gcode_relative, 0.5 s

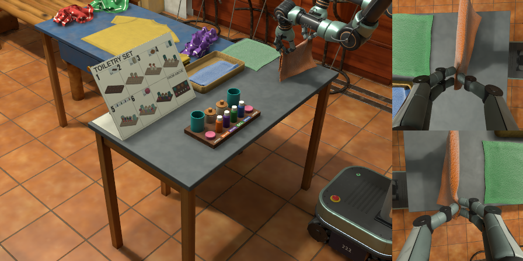R 541 -98 138, 9 32 -94, 99 1 10, 0, tips 0 -7 142, 12 9 146, -12 9 145. L 542 100 138, 9 -32 -94, -100 0 -10, 2, tips 0 8 143, 12 -11 145, -12 -11 146. Base. Camera -449 1777 1117, 54 -59 -60, -74 -68 1

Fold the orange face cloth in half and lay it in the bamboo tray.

T1 G91 G1 X25.3 Y0.2 Z26.0 A0.0 B-1.3 C0.0 S0.0
T2 G91 G1 X25.5 Y0.1 Z26.4 A0.2 B-1.6 C0.0 S0.0
